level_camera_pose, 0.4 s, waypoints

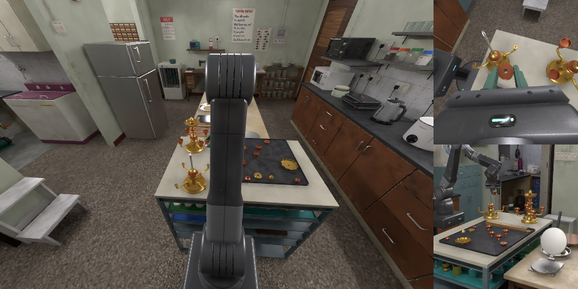R -44 447 590, -63 75 -22, -34 0 94, 33. Base. Camera 679, 0 61 79, 100 0 0
R489612397437575478466500594033 B500500500

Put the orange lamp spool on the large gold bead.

R475604380440575471456500590023
